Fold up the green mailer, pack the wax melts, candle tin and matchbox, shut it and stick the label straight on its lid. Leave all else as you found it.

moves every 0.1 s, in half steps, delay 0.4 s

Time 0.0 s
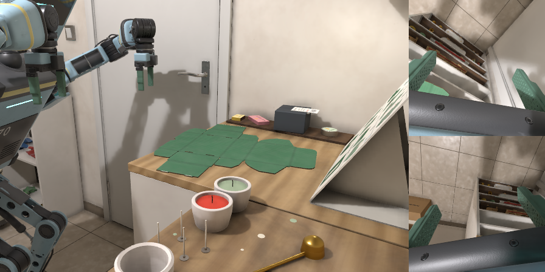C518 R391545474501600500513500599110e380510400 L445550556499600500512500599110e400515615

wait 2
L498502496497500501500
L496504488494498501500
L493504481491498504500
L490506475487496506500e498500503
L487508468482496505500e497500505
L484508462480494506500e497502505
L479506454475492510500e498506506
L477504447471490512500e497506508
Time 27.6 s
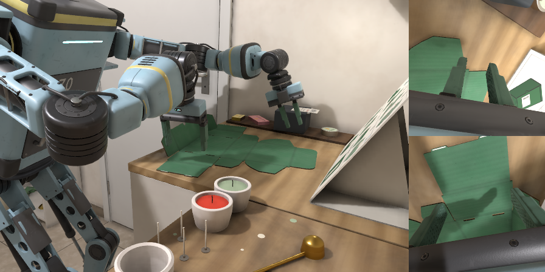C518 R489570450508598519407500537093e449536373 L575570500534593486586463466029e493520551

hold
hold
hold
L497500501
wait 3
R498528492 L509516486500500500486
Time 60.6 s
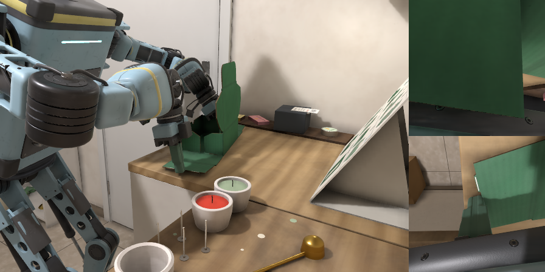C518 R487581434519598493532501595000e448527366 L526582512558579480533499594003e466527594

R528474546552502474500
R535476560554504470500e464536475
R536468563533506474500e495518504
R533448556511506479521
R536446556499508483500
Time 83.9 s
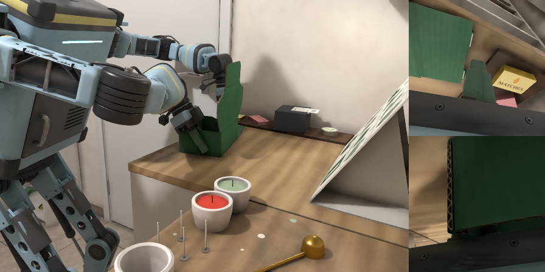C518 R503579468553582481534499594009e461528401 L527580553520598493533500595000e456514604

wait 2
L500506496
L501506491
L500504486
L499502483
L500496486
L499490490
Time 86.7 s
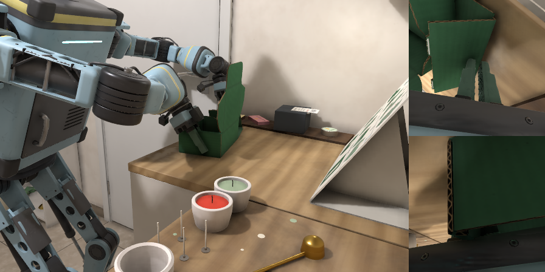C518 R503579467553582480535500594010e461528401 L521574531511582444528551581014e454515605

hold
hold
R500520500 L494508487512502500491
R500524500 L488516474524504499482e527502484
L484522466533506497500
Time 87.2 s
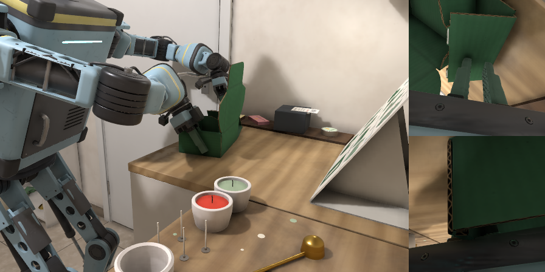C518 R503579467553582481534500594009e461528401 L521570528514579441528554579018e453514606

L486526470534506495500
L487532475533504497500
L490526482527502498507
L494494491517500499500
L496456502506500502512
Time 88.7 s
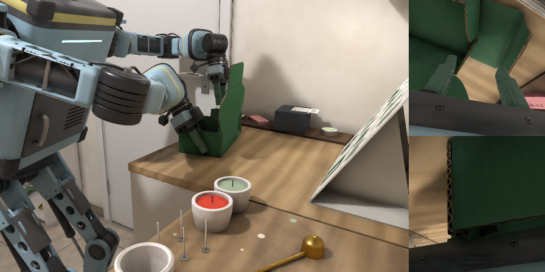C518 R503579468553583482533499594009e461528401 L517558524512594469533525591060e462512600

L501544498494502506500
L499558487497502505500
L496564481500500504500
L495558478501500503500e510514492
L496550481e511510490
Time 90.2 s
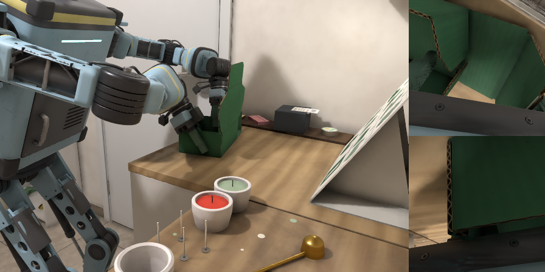C518 R503579468553583482534499594009e461528401 L516579521504594465532531589110e463518598

L486500489
R499524497 L490492489492498502500
L493482489486498503500
L493476489483500504500
L494476487482500503500
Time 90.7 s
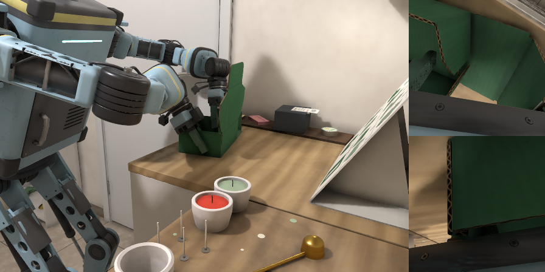C518 R503579468553583482533499594009e461528401 L515579521505594466532531590110e463518598

L495474485482498503500
L497470482480498502500
L498468477479498499500
L498468473479496496500
L499468468482494495500
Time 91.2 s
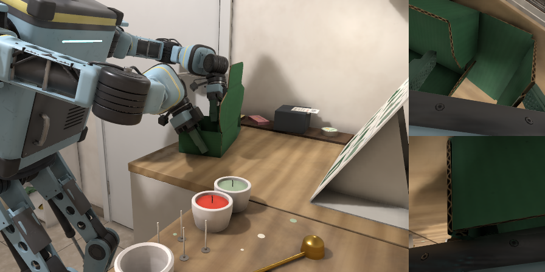C518 R503579468554583482533499594009e461528401 L514575520506591459531537588110e460517601

L499472471486494496500
L502482482490498496500
hold
hold
hold
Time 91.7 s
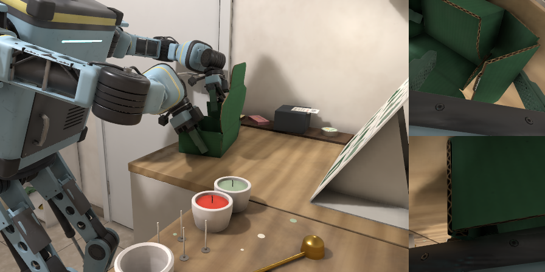C518 R503579467553582481534499594010e461528401 L514567515510583445528550582110e457515603

L501490479490496496490
L503482462481492493466
L505490465479490492500
L511504479486490489477
L513522491507490481500
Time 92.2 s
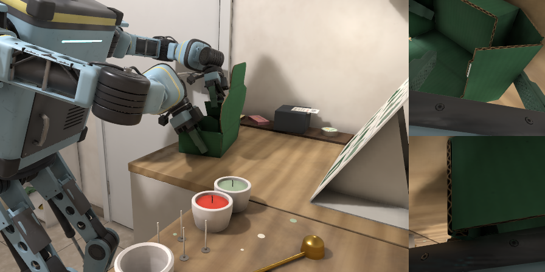C518 R503579467553582482534499594009e461528401 L514564513512581442528553580110e457515603

L512534496529492476500
L512540496538494477500
L510540499539496480489e536514473
L507540504536498485500
L507540507534500488474
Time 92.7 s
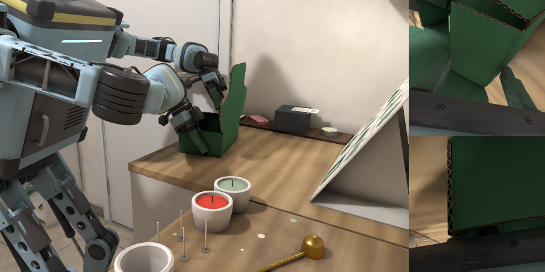C518 R503579467553582481534499594010e461528401 L515564507526573437528557578071e456516603

L508536514534500488500
L506532513534500488490
L506530513527500491481
L508520517517500492474
L506506516508500491500
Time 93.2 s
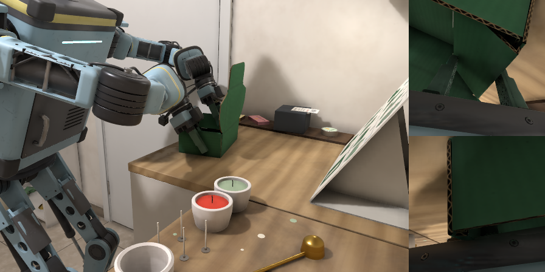C518 R503579467553582481534499594009e461529401 L517573507541584465533522592047e464520597

L506502509502500494490
L506498506499500494492
L506496506499498494500
L507502504499498494500
L507510504499500494500
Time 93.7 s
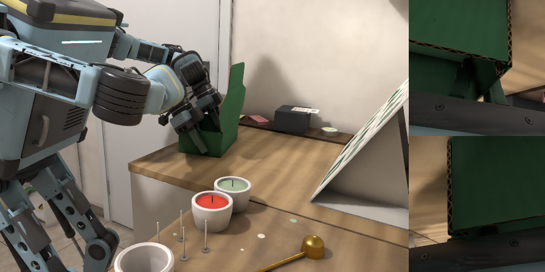C518 R503579467553582481534499594009e461529401 L518578510550585482534500594017e468523593

L507516504499500494500
L507522504499500494490
L506530502498500499496
L504538500
L504542500501500503500
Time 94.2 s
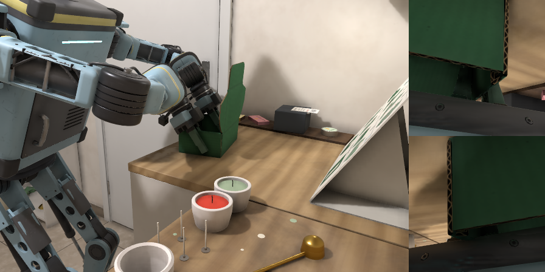C518 R503579467553582481534499594009e461529401 L519578511554582480534500594013e466523595

L504544500
L504542500
hold
hold
hold
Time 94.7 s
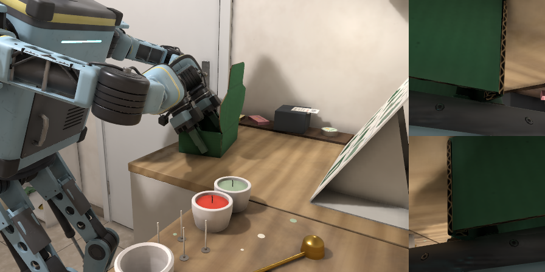C518 R503579467553582481534499594009e461529401 L519580511556580481534499594010e466525595

hold
R503512499498500496500 L503516499498500499500
R504502498500500500500 L502500497500500500500
R509498486500502500500 L510494485499502497500
R515496472499504497500 L519492470498504496500e520500480
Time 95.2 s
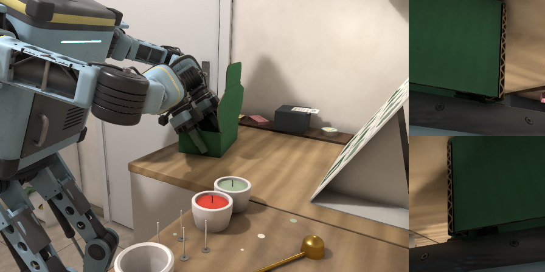C518 R503579467553582481534499594009e461529401 L519580511555581481534499594010e466525594

R517496459500508500500 L526494455498508496500
R522498450500510500500 L534496443499510497500
R525502442499512502500 L539498435500510500500
R529502435499512502500e494490461 L543498428500510500500
R529502431500512500500 L546498423498512499500
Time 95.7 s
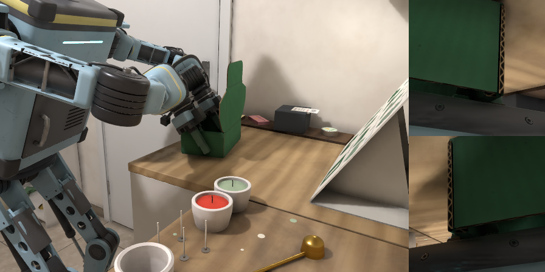C518 R505578464554582481535499594010e461528399 L521579507554582480535499594009e468525592

R530502429499514502500 L546500420498512499500
R529504431501514503500 L546500420500512500500e539502430
R530504434502512501500 L544500423500512500500
R527504439500512500500 L540500429498512499500
R521506447499510502500 L535504437498510499500
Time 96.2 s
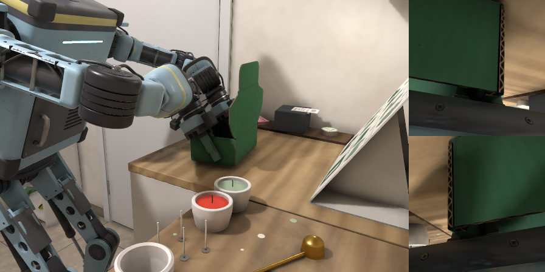C518 R513578447552582476544499590010e459526388 L533579489553581475544499590009e479529578

R520506458499510502500 L529502450498508499500
R515504469500508500525 L522500462500506500525
R506498483500504500500e502490494 L512496477
R499488494499500502500 L501488491500500504500
R486466508500500507500 L489466507502500508500
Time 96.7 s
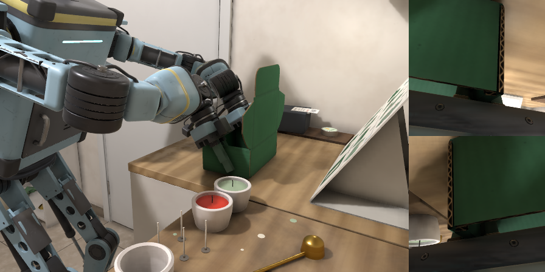C518 R520578431549582471552499585009e456526379 L544580471550581470552499585009e488530560

R476442516506500513500 L478442517507500511500e508458510
R467426522511500516500 L469426523511500516500
R467424519513500517500 L466424524512500519500
R478452512506500513500 L478452517509500513500
R492484505 L491484506
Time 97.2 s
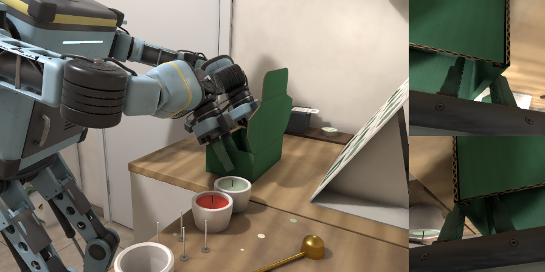C518 R520573429546584471554500584034e456523377 L545575468546584471554500584034e490528555

R499502502 L499502502501500503500
hold
hold
hold
hold
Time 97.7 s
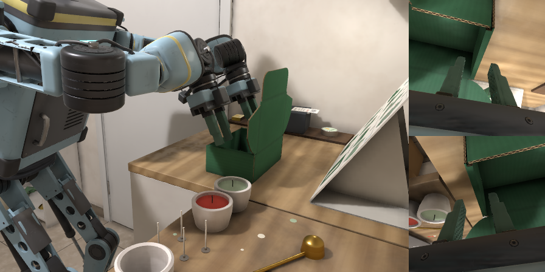C518 R514561432537590476553500585034e457517377 L539562472538590476554500584034e492519556

hold
R497500501
hold
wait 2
R487480501504500505513 L495480516504500505515
R474458500508498510522 L489458536507500511528
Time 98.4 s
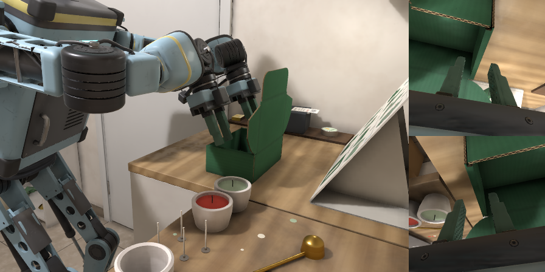C518 R514560432537590476553501584034e457517377 L539562472537590476554500584034e492519557

R467442489506486513500 L487452562509500513500
R465444473502470515500e481466455 L485466587509498513512
R473456457498454515495e471468441 L489484604505498510500e471482576
R481472443493442512489e462478436 L492498613503498507503e460488586
R486482437492436509500e456486434 L495508617502498504500e451494585
R486482437493436507494e452486437 L493510616502496504504
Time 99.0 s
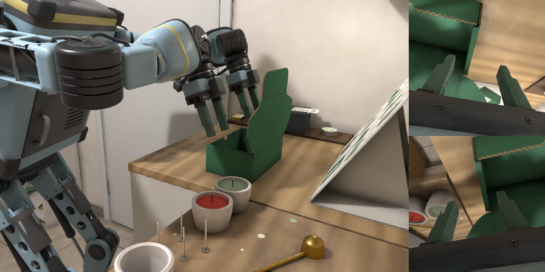C518 R509553431533593481550501587056e456514374 L538555479532593480554500584062e491515560

R486482437492436509500 L494508614502496504500
R485482438492438509497 L494508614502498504504
R488482448493446507500 L494508614502498504500
R491486459494456506500 L495508617502498504503
R494494475496476502500 L495508617502498504500
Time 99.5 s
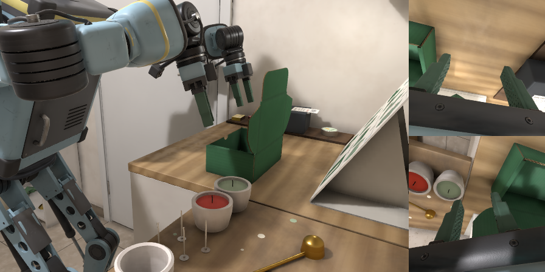C518 R504545417531595492500509600039e445508357 L535554509527595484551500586073e480512582

L496508616502496504504
L494508614
R502500501500500500500 L493508612502498504500
R500500500 L494506596502498504500
L497504572
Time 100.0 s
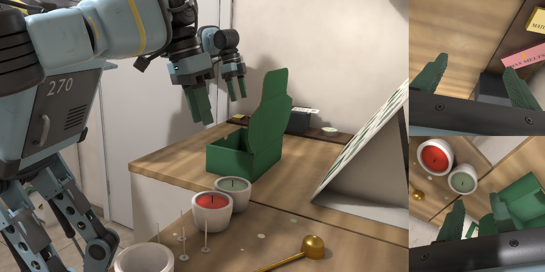C518 R501541404528596498457514589036e436506348 L533556540524596486550500587080e463511599

L499502539502498501500
L500502514502498501503
hold
hold
hold
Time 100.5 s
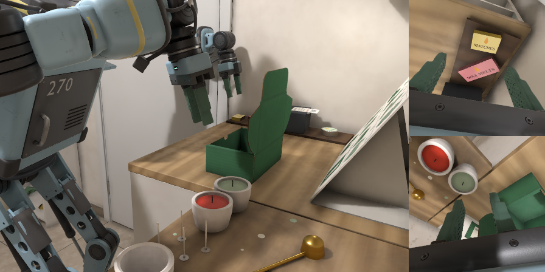C518 R501541404528596499457514589036e436506348 L532558567521597488548501588084e451508607

hold
L508520495500500500495
L516544494
L521562492500498500493e518508490
L520568494
L512564496501498498496
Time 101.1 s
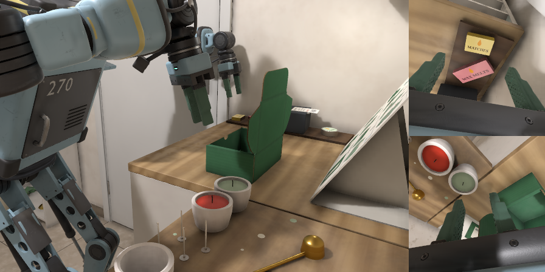C518 R501541404528596498457514589036e436506348 L532558568521597488547500588087e450508608

L503560499500498500494
L501546498
L500534500
L500520500
hold
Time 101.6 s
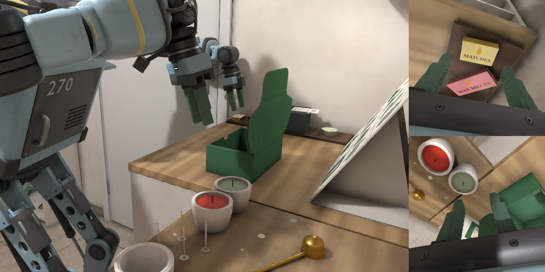C518 R501541404528596498457514589036e436506348 L536573567521597489546500589072e455511605

hold
L499500502500500500493
hold
L500500500500500500493
hold
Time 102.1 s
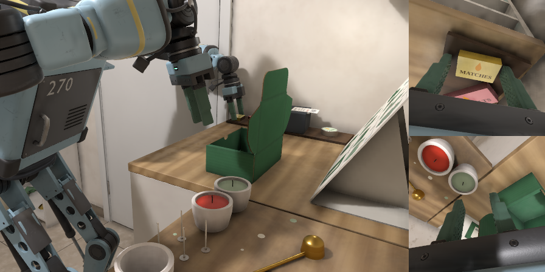C518 R501541404528596498457514589036e436506348 L536581567521597489546500589070e455513604

L500500500500500500493
hold
L500500500
hold
L500500500500500500493
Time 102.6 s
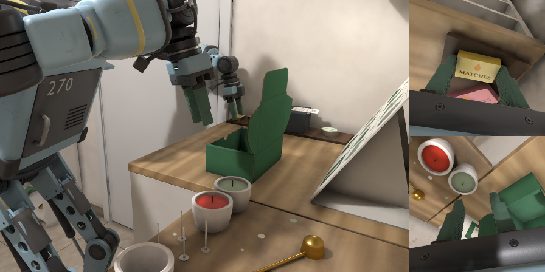C518 R501541404528596498457514589036e436506348 L536581567521597489546500589057e455513604

L500500500500500500504
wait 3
L500472500
L500442500
L493420503
L487412501
L486416481
L489432458502502501500
L510460421
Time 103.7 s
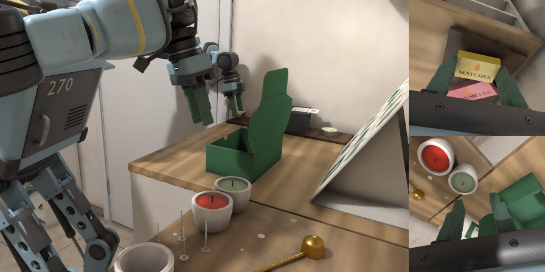C518 R501541404528596498457514589036e436506348 L536575567522597489546500589055e455512605

L531484394501504503500e573508452
L542498382502504504500
L543498383
L542498382502502501500
L542498382500504500500
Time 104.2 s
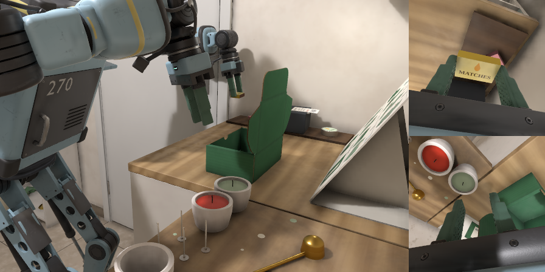C518 R501541404528596498457514589036e436506348 L534556558521597489547500589055e457509604

L542498382502504501500
L542498382e562496402
L536498383500502500500e554492399
L526498384500502500500e543494402
L499500393500502500500e531498420
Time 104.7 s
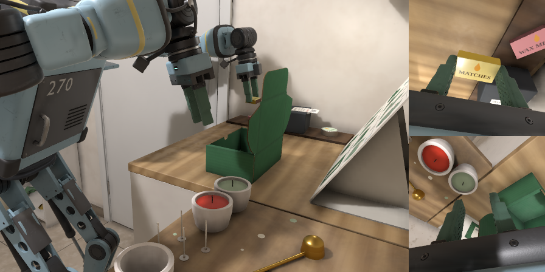C518 R501541404528596498457514589036e436506348 L546556526519598490549500587055e479512583

L474500403498502499500
L453500413
L444500420498502499500
L441504420498502499500
L441504420498502499500
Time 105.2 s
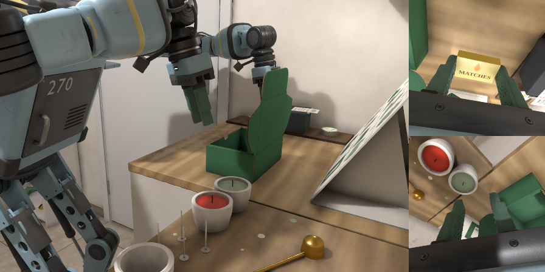C518 R501541404528596498457514589036e436506348 L553555495517598490551500586055e493511558

L440502422498502499500e508500458
L440502422499502497500e507498452
L441502420e504500448
L442502423498502499500e504502446
L448502432e502502449
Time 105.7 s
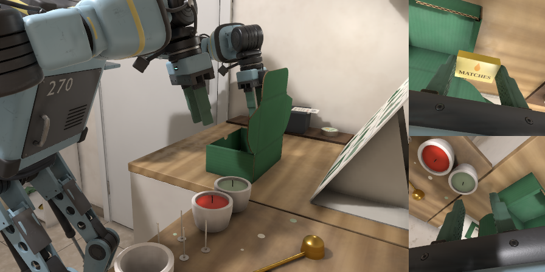C518 R501541404528596498457514589036e436506348 L539556473519598489552500585055e495513548

L460502444
L477500469498500499500
L492502490
hold
hold
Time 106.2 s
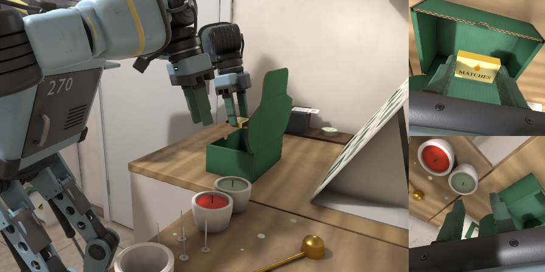C518 R501541404528596498457514589036e436506348 L524556453520597488553500585055e496513534

L522508483
L543520466
L550538454
L544554452
L530568464
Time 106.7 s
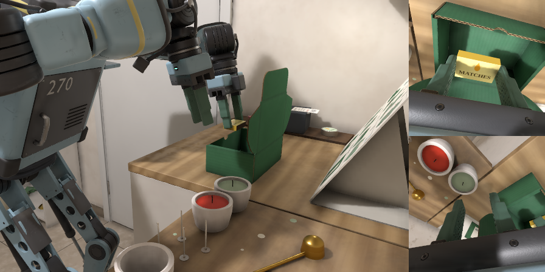C518 R501541404528596498457514589036e436506348 L521556449520597487553500585055e496513531

L517576480
L507572493e493530489
L503564499e495524497
L500548500
L500534500500500500510
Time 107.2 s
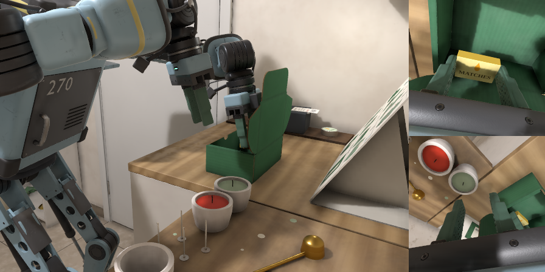C518 R501541404528596498457514589036e436506348 L531568438520597487553500585055e494518518

L500516500500500500508
hold
hold
hold
hold
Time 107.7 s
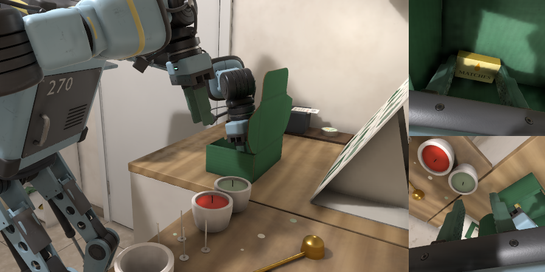C518 R501541404528596498457514589036e436506348 L532583437520597487554500584059e492524516

L500470500
L500440500
L499420502
L495416511
L485416538e514458545
L482428569502502501504
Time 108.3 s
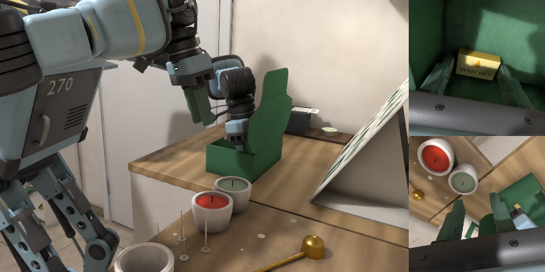C518 R501541404528596499457514589036e436506348 L532579437521597487554500584063e493524516

L508454595502508501500
L540478608502512504506
L559492613504512505500
L563492611502512504504e495490575
L561492610502514504500e492488568
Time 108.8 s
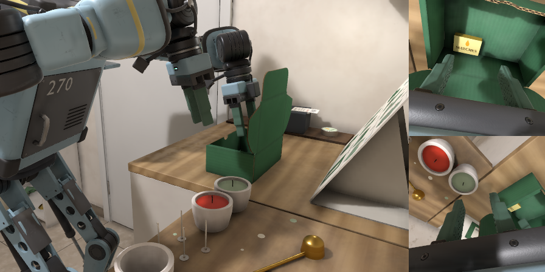C518 R501541404528596499457514589036e436506348 L530559447520597487555500584067e496514525

L562490612502514504503e490490560
L562492612503514502500e490492553
L557494612503514502500e489490547
L542496614503518502500
L523498617502524501500
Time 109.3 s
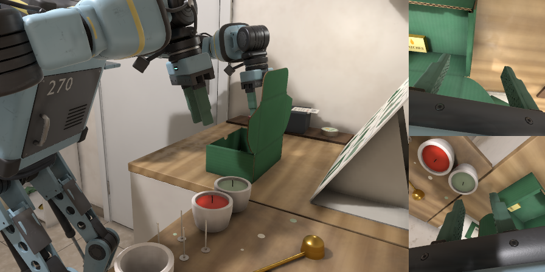C518 R501541404528596499457514589036e436506348 L545556477515598487565500576077e495512547

L502506620502528501500
L492506618501530498500
L486506616500532500500
L486506616500534500500e461496570
L486508616500534500500e459494564
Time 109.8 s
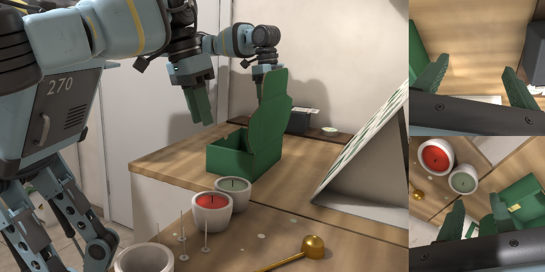C518 R501541404528596499457514589036e436506348 L556555508511598486577500564077e491511562

L485508614500532500500e460496555
L488506597500526500500
L491504575501520498500
L493502541502512501500
L499500513502504501500
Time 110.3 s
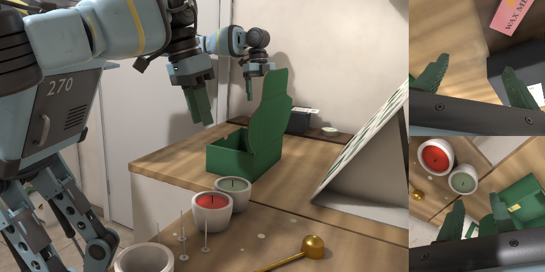C518 R501541404528596499457514589036e436506348 L552557540507598483593500538077e481511581

hold
hold
L512522503508498503497
L523546508517498503493
L529568507523498505494
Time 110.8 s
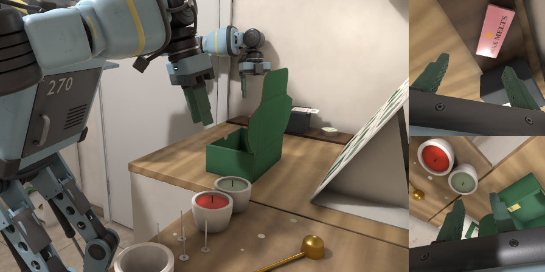C518 R501541404528596499457514589036e436506348 L550557553504598483597500526077e475511588

L529574507523498505494
L518572505514500504500
L508564503506500502500
L501552503
L502536501
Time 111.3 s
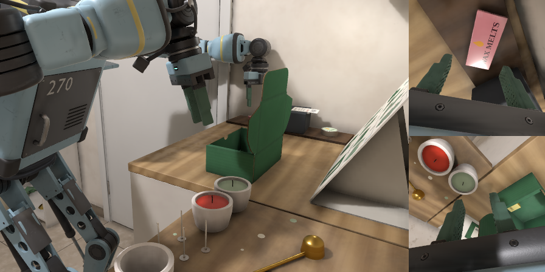C518 R501541404528596498457514589036e436506348 L555568554501600495596500527064e480513582

L500520500
L500506500500500500497
L500500500500500500497
L500500500500500500493
hold
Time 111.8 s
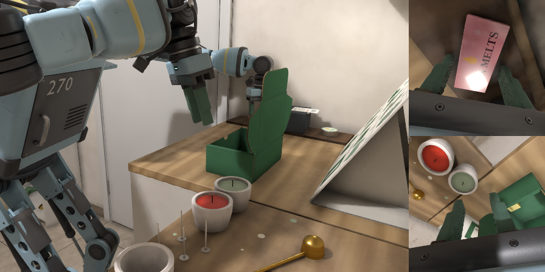C518 R501541404528596498457514589036e436506348 L556582555500600500596500527064e483519576

L500500500500500500493
hold
L500500500500500500493
hold
hold
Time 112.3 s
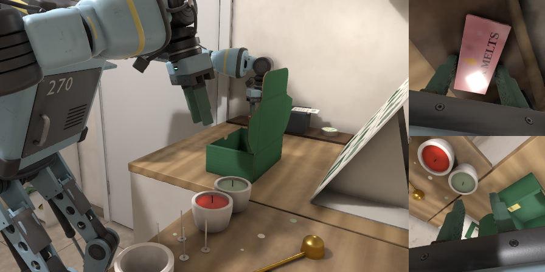C518 R501541404528596499457514589036e436506348 L556582555500600500596500527050e483519576

hold
L500472500500500500493e498482506
L498444499498500499504e500472512
L494420498497500498500e493466519
L485414493492500497500
L472414473480496494500
